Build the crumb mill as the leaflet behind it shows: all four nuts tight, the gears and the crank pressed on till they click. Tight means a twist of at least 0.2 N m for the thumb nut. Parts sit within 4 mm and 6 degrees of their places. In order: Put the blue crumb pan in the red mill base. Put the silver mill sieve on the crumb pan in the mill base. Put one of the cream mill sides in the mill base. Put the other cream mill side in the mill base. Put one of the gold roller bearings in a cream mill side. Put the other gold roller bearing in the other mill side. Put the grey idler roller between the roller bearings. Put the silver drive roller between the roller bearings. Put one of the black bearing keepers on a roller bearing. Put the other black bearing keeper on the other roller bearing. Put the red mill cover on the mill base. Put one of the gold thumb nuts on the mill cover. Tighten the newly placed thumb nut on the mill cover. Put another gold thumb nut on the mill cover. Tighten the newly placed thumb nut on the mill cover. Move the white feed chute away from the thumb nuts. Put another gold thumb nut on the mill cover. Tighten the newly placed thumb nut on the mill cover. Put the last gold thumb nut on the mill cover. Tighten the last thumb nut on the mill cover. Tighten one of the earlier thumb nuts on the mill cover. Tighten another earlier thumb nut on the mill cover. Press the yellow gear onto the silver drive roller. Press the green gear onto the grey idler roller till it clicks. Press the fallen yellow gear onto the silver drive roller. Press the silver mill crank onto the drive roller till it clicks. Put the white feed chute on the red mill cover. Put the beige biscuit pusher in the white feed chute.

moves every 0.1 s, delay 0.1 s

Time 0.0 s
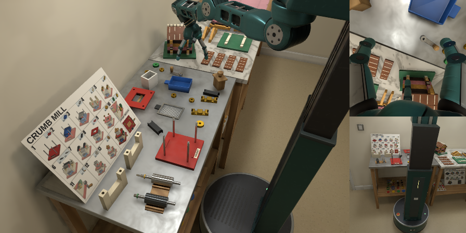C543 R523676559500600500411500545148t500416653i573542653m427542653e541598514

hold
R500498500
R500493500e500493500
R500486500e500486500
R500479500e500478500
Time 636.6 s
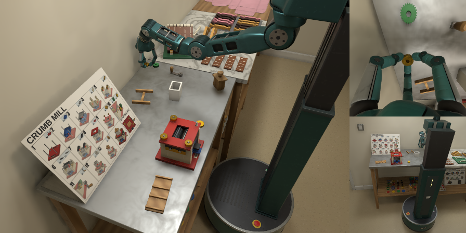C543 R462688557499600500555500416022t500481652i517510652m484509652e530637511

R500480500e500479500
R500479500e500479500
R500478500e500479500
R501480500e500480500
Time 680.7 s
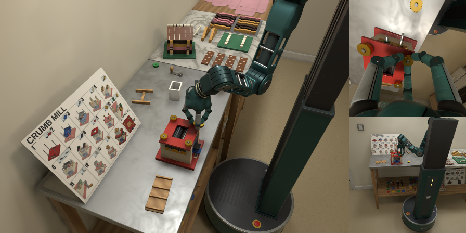C543 R523674428500600500578500438021t500482652i516509652m483510652e580647457

Rt500509496i490494495m512493494
Rt500507497i492495496m510494495
Rt500505498i494496497m507496497
R499499500500498500500t500502499i498499499m503498499
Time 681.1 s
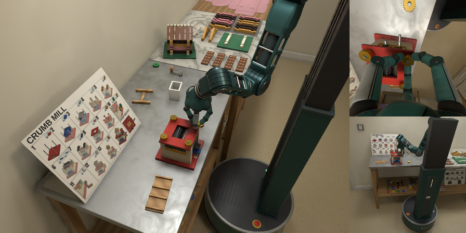C543 R523674428500600500576500435022t500482652i516509652m483510653e580646457

R499499499500494500500t500499500i500500499m499500500
R499499499500481500500t500499500i501500500
R500500500500468500500t500498500i501500500m498501500
R500500500500461500500t500498500i501500500m497502500
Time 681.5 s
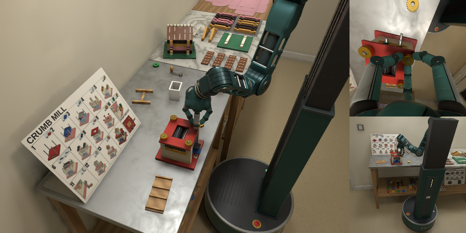C543 R523674428500600501587500452025t500480653i519511653m482510653e582647459

R500500500499458500500t500496500i503502500m496502500
R500500501499457500500t500496500
R500500501500460500500
R500500500500475501500
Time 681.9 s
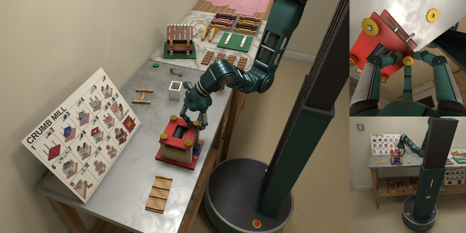C543 R523674428500600500599500512033t500476653i521512653m479512653e586649465

hold
R500501500500499500500
R500500500t500503500i497498500m503498500
Rt500505500i495497500m505497500
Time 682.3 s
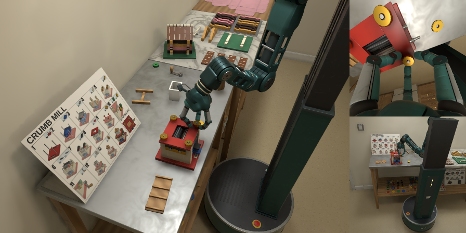C543 R523674427500600500596500527033t500476653i521512653m479512653e587649466

Rt500505500
Rt500505500i495497500m505497500
Rt500505500i499499499m501499499
Rt500503500
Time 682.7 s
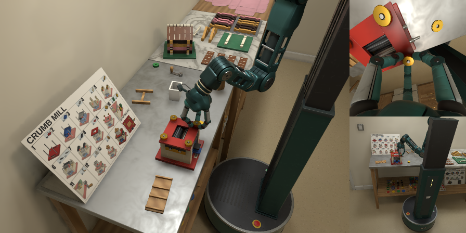C543 R523674428500600500596500527024t500481653i518510653m482510653e587649466

Rt500509496i487492493m513492493
Rt500517490i475486485m525486485
R500500500500501500500t500523486i468482478m532482478
R500500501500510500500
R501499501500519500500
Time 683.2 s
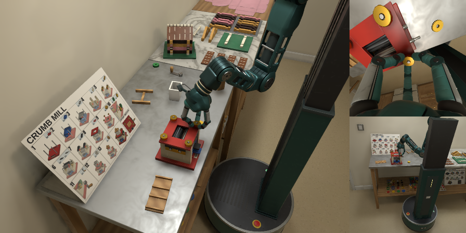C543 R523674427500600500597500524020t500484652i517510652m483510652e587649465

R501499500500525500500
R501499500500527500500
R501499500500528500500
R501499500500529500500
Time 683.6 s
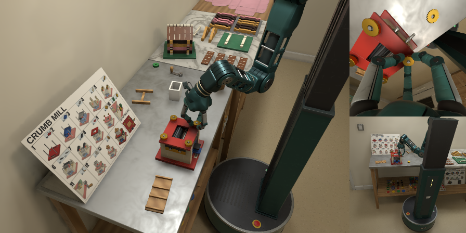C543 R523674428500600500599500487020t500484652i517510652m484509652e584648462

R501499500500528500500
R501499500500527500500
R500499499500525500500
R500499499500521500500
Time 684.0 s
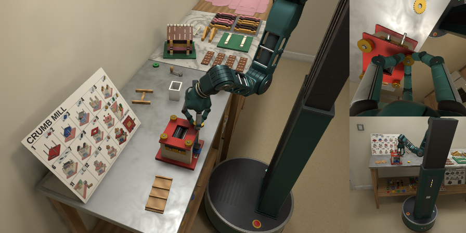C543 R523674428500600500585500447020t500484652i517510652m484509652e581647458

R500499499500512500500
Ri470483479m530484479
hold
hold
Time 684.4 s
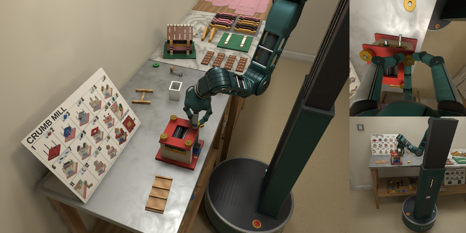C543 R523674428500600500576500435021t500483652i517510653m483510652e580646456

Rt500517491i476487486m524487486
Rt500506497i491495496m509495496
Rt500499500i501500500m499500500
Rt500499500
Rt500499500i501501500m499501500
Rt500499499i501501499m498501499
Rt500495499i503502499m496502499
Rt500494500i504502499m497502500
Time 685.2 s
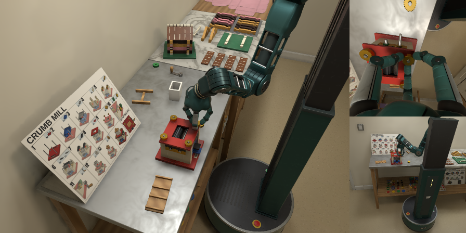C543 R523674428500600500576500435028t500479651i520512652m481511652e580646456

Ri503501500
Rt500498501i501500501
hold
R501500500500498500500
R501500500500494500500
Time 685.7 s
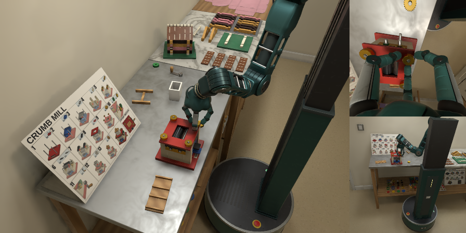C543 R523674427500600500578500437034t500475652i522513653m479512652e580646456

R501500500500481500500
R501500500500468500500
R501500500500461500500
R500500501500458500500
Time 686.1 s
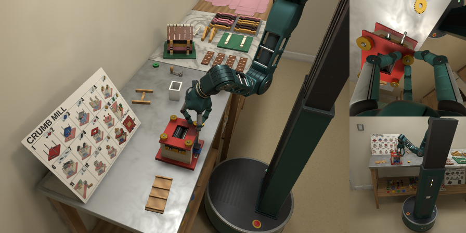C543 R524674427500600500596500473034t500475652i522513653m479512652e584648461

R500500501500458500500
R500500500500460500500
R500500500499475501500
hold
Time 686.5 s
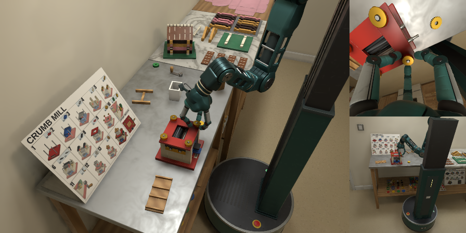C543 R523674427500600500596500527034t500475652i522513653m479512652e587649466

R500500500500499500500
Rt500503500i497498500m502499500
Rt500505500i495497500m504498500
Rt500505500i495497500
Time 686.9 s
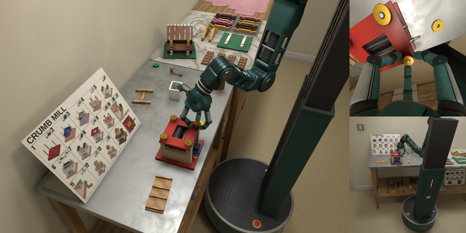C543 R523674427500600500596500527028t500478652i519511653m481511652e587649466

Rt500505500i495497499m504498500
Rt500505500i499500499m504498500
R500500500t500501500m502499500
Rt500509496i487492494m511494495
Rt500516491i477487487m520489488
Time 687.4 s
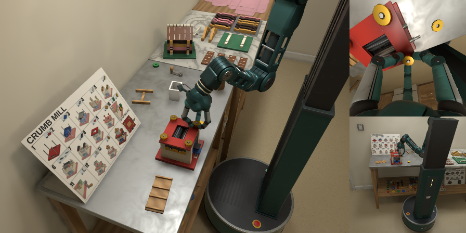C543 R523674427500600500596500527024t500481653i519511653m483510653e587649466

R500500501500502500500t500517491i476486486m521488487
R500500500500510500500
R501499500500519500500
R501499500500525500500
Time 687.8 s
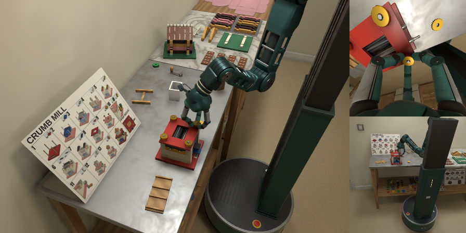C543 R523674427500600500599500517021t500483652i517510652m484509652e587649465

R501500500500527500500t500517491i476486485m522488486
R501499500500528500500t500519490i474485483m525486484
R501499500500528500500t500517491i476486485m522488486
R501499500500528500500t500519490i474485483m524486484
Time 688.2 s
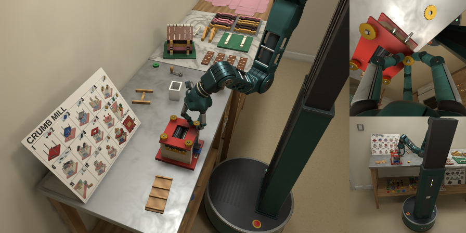C543 R523674428500600500596500471020t500483652i517510652m484509652e584648461

R501499500500528500500t500521488i471483480m527485481
R501499500500525500500t500522487i470483479m528484480
R501499499500521499500
R501499499500512499500
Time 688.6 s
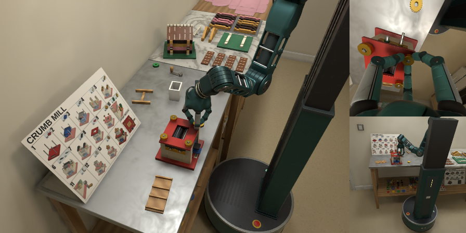C543 R523674428499600500581500441020t500483652i517510652m484509652e580647457

R501499499500504500500
hold
hold
Rt500511495i484491492m515492492
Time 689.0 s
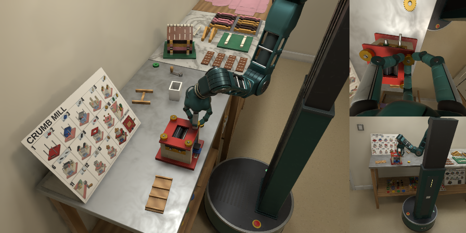C543 R523674428500600500576500435020t500483651i517510652m484509652e580646456

Rt500501500i499500500m501500500
Rt500499500i501500500m499500500
Rt500499500i501501500m499501500
Rt500499499i501501499m499501499
Rt500499499i502501500m498501500
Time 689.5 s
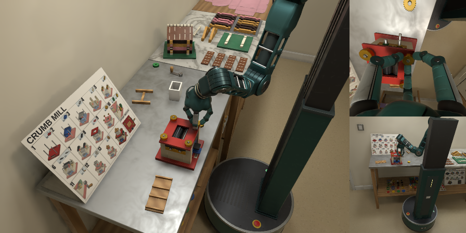C543 R523674427500600500576500435026t500479652i520511652m482510652e580646456

Rt500498499i503502500m497502500
Rt500498499i502501500
hold
Rt500499500
R500500500500499500500t500498501m499501500
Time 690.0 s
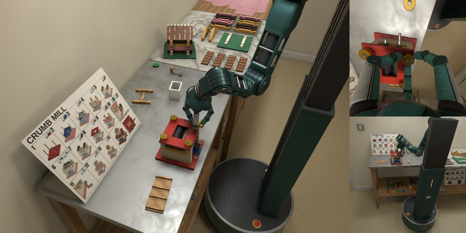C543 R523674427500600500576500435031t500477651i522513652m480512652e580646456

R501500500500497500500
R501500500500488500500
R501500500500474500500
R500500501500464500500
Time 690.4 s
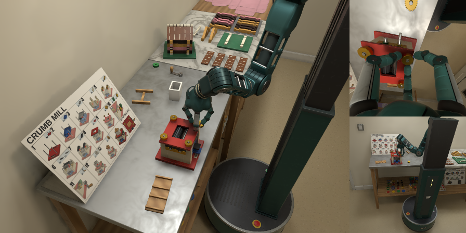C543 R524674427500600500584500446033t500476652i522513652m479512652e582647459

R500500501500459500500
R500500500500458500500
R500500500500457500500
R500500500500467501500
